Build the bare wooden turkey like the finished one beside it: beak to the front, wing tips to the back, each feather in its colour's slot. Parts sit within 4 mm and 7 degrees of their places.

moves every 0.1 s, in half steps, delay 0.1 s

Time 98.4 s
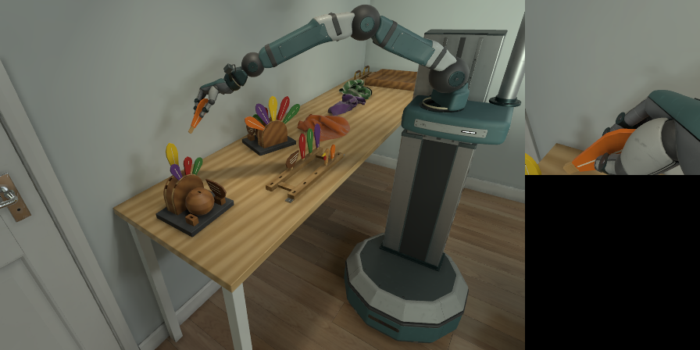C531 R443593504453574453424493565002t515538624i524555626m507555626e574531511

R496606505498502504500
R491594497t500509497i499495497m499496498
R485578486498500501500
R482562478498498501500
R481542477498498501500
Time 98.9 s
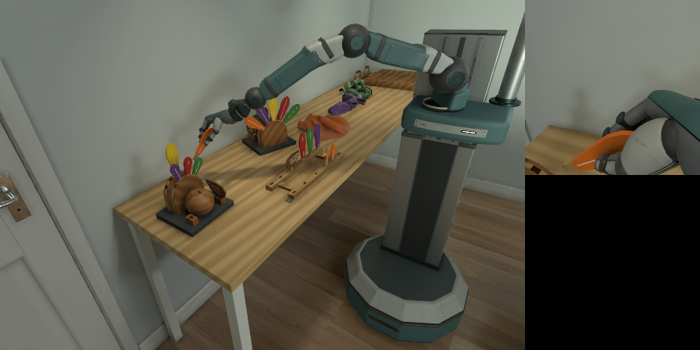C531 R441618503451573452424493565002t514538624i524555625m506555626e568546511

R483528480
R491512487
R497502495500500500500
hold
hold
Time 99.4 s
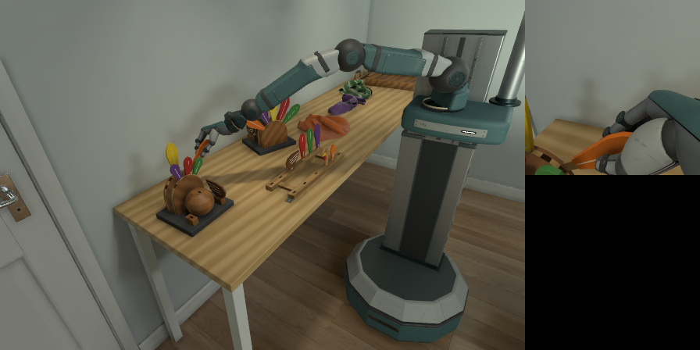C531 R438623499452572451424493564002t514538624i524555625m506555626e566551509

R499502498500500493500
R495502496501498484500
R494504495
R494506495
R494508495
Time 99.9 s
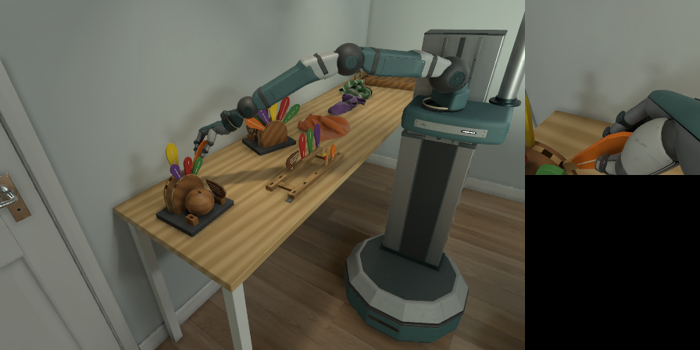C531 R437624498457576451423498564002t514538624i524555625m506555626e565555509

R494506492
R497506495
R499502498500500500500
hold
hold
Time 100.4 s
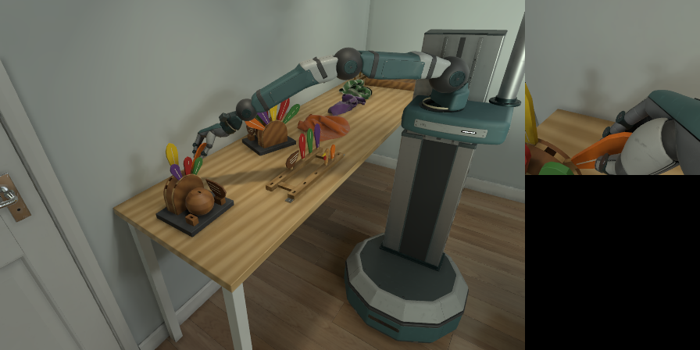C531 R436625497458576450423498563002t514538624i524555625m506555626e565557509

hold
R495504496499500498500
R491508491499500496500
R490512490
R491510491
R497506495
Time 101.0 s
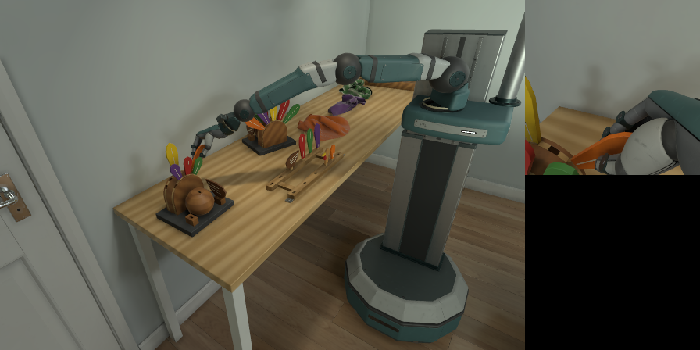C531 R434627496459576450422500563002t514538624i524555625m506555626e564564508

hold
R500500500500500500500
R500500500
Rt501507498i499497499
Rt500502500i500499500m500499500
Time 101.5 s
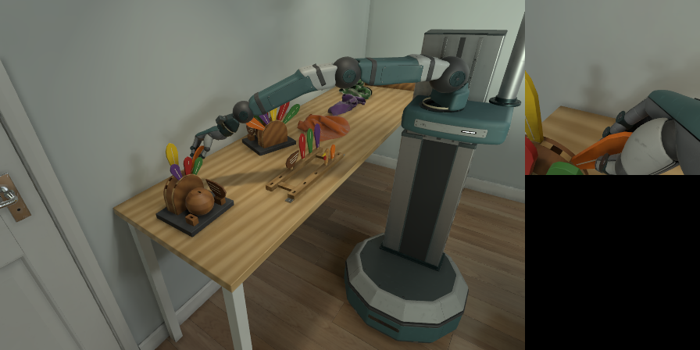C531 R434627495459576450422500563002t514538624i524555624m506555626e564564508

Rt500499500i500501500m500501500
Rt500497500i500503500m500503500
Rt500495500i500505500m500505500
Rt501494499i500507500m500507499
Rt501496500i500504501m500505500
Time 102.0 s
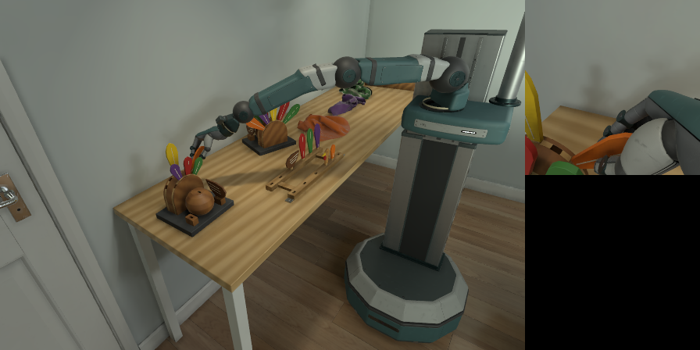C531 R434627495459576450422500563010t514534625i524559625m506559626e564564508

Rm500502500
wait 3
Ri500501500
hold
hold
R513482518501502502500t500498500i500502500m500502500
R527464535503502500500
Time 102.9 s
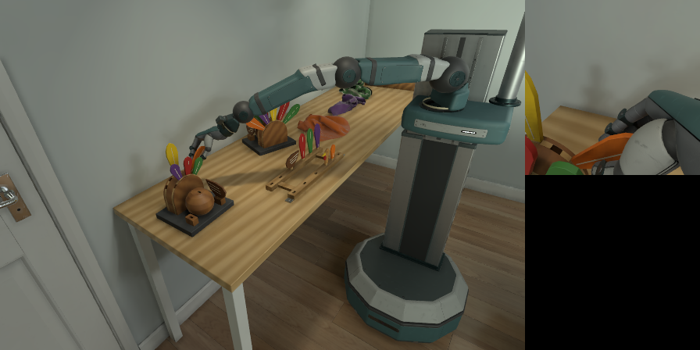C531 R435626496459576450423500563017t515531625i524563626m506563626e565561508

R539448549504504499500
R547448557504504499500
R559458571508504497500
R573470583511504495500
R583480588511504492500
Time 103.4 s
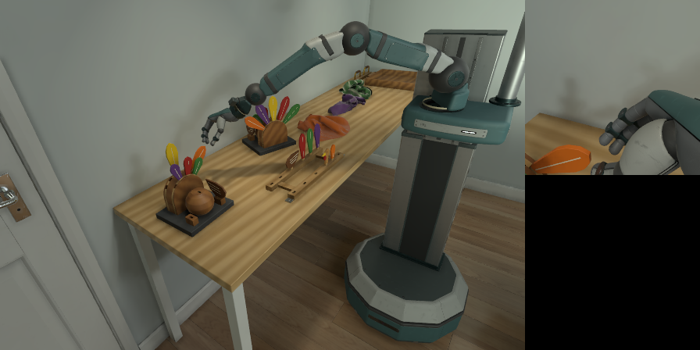C531 R449615514458579456425497566020t514529625i524564626m506564626e572535515

R589488586513502491500
R594494583515500490500
R598498581515500490500
R600500577515500490500
R602502573514500488500
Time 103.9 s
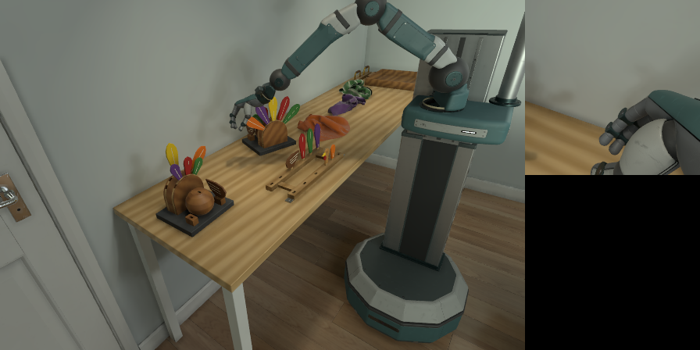C531 R475613536463587468426494567020t514529625i524564626m506564626e586516523

R606502568514500488500
R610502563514500488500
R612504559512500486500
R614506555512500486500
R616506551512500486500
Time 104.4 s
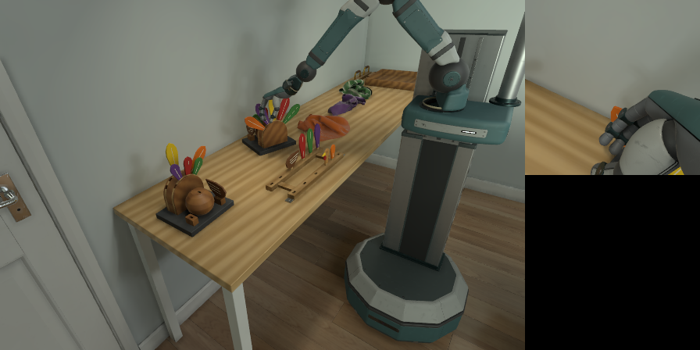C531 R505614552472594479426493566020t514529625i524564626m506564626e600504527

R619506544511498485500
R620510539511498485500
R621514533511498485500
R622522527510498483500
R617532521509498484500
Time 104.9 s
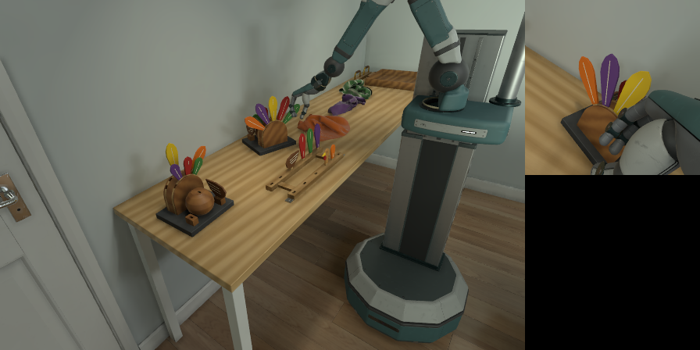C531 R538618561485598489424496565020t514529625i524564626m506564626e615496528

R588554511506498488500
R556574507504500492500
R529584504501500494500
R511578502
R504564499
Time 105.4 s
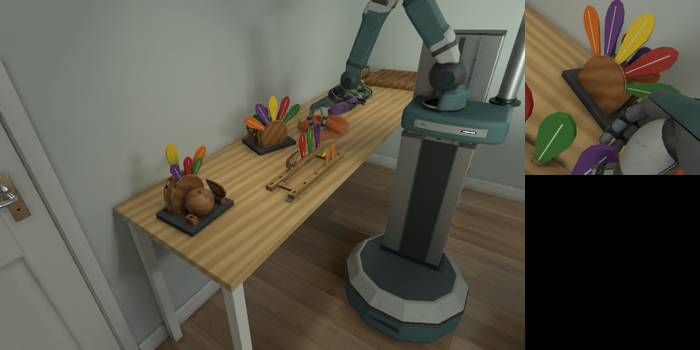C531 R552636563491599491424499564020t514529625i524564626m506564626e607502535

R502550499
R500528500
hold
hold
hold
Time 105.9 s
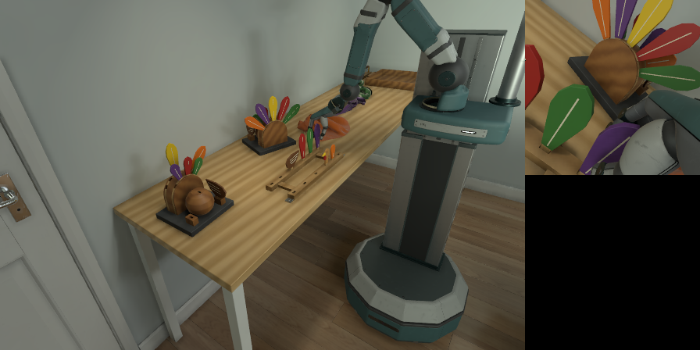C531 R552643563491599492424499564020t514529625i524564626m506564626e602507539

R500500500t501507500i500494500m500495500
hold
Ri500494500m500494500
Rt500506500i500494500m500494500
Rt500505500i500494500m500494500
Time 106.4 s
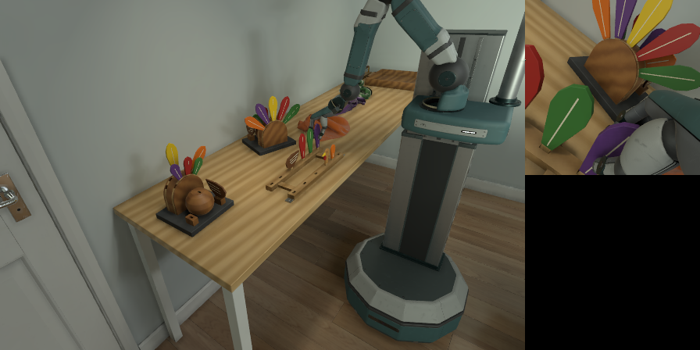C531 R552643563491599492424499564006t515536625i524557626m506558626e602507539

Rt500505500i500493500m500494500
Rt500503499i500497499m500499499
Rt500507497i499497498m500498498
Rt501512496i498495497m500496497
Rt502513496i499498498
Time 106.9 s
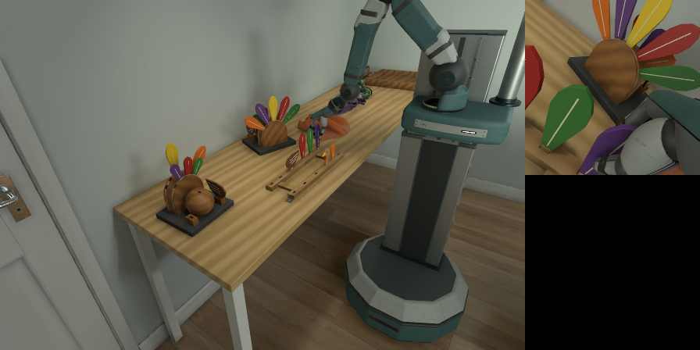C531 R552643562491599491424499564002t515536625i523552626m506555625e602507538

Rt502512496i500499498
Rm500497499
hold
Ri499495498
hold
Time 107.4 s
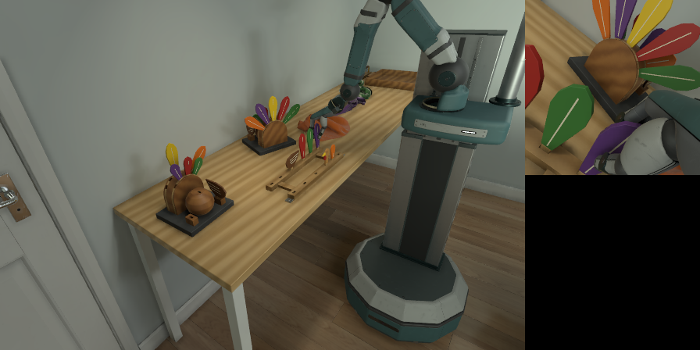C531 R552643563491599492424499564002t515539624i524555626m507555626e602507539

R500496500
R500476500
R496454501
R477442499500500503500
R453438496496500505500
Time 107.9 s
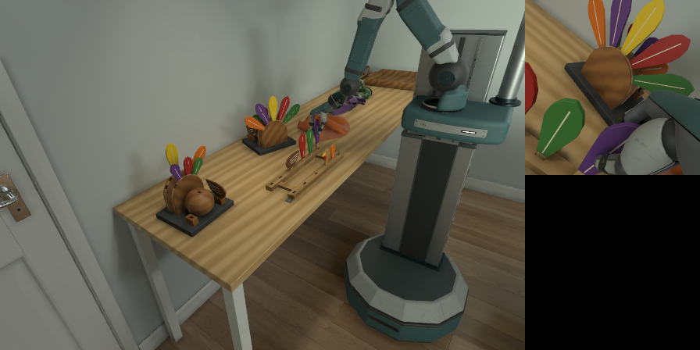C531 R550635563490599491424498564002t515538624i524555626m507555626e608502535

R428438492495500506500
R412438486494498509500
R401438481494498512500
R394438474492500513500
R394442467491500511500
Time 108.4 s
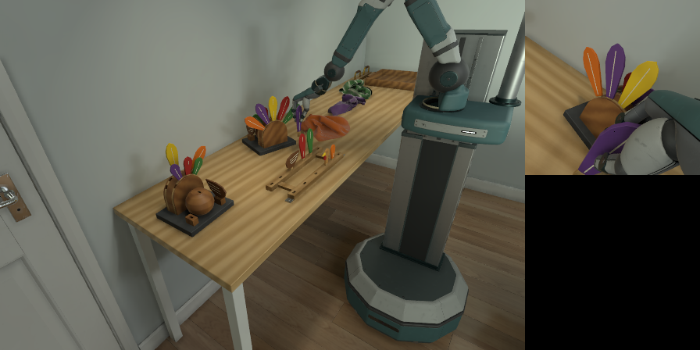C531 R526618559482597486423495564002t515538624i524555626m507555626e609499528

R393444462491498511500
R394444457491498511500
R394444452491498511500
R396446448491498511500
R399448443488498511500
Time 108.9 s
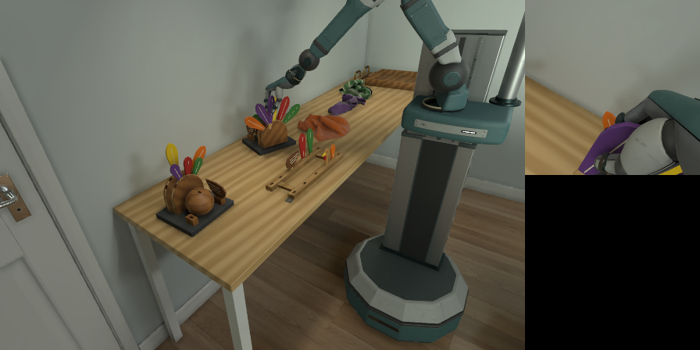C531 R498603547474594477423494563002t515538624i524555626m507555626e602502524

R402450439488498511500
R404450435488498511500t502509497i498494498m499495498
R406450432488498511500
R409452429490498510500
R418456431489498508500
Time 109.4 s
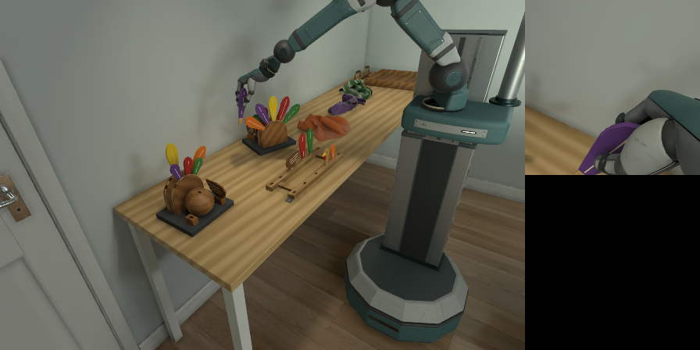C531 R471589530467588467422494563002t516538624i524554626m506555626e592509519

R428462435490498507500
R440468442492498506500
R453472450492498506500
R472484471
hold
